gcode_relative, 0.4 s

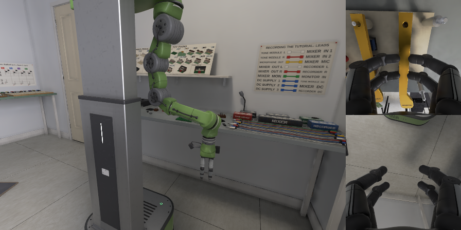R 36 -434 660, 0 0 -100, 98 22 0, 60, tips 18 -38 147, 18 38 147, -18 38 147, -18 -38 147. L 528 457 828, 0 0 -100, -2 -100 0, 13, tips 19 15 129, 18 -14 130, -18 -13 130, -18 15 130. Base. Camera -652 -575 1107, 88 41 -24, 43 -90 2

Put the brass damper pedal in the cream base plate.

T2 G91 G1 X-0.6 Y-1.6 Z-0.9 A0.0 B0.0 C0.0 S0.0
T2 M100 (index) -0.5 -0.6 1.6
T2 M100 (middle) 0.0 0.0 -1.0
T2 M100 (ring) -1.0 -0.1 -1.1
